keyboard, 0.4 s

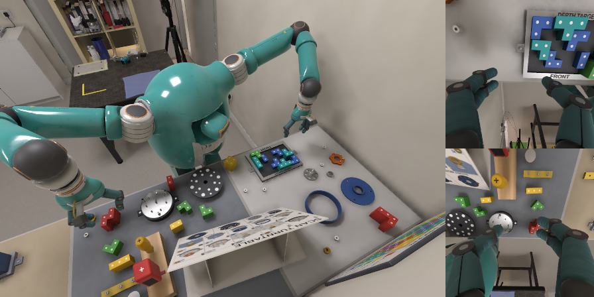R -324 511 212, 0 100 0, -88 0 -48, 56, tips 0 -37 146, 12 36 147, -12 36 147. L 326 674 666, 0 100 0, -92 0 -40, 74, tips 0 46 146, 12 -45 147, -12 -45 147. Base. Camera 787, -1 76 64, 100 2 0

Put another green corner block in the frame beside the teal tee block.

R> a71 f42 s25 e19
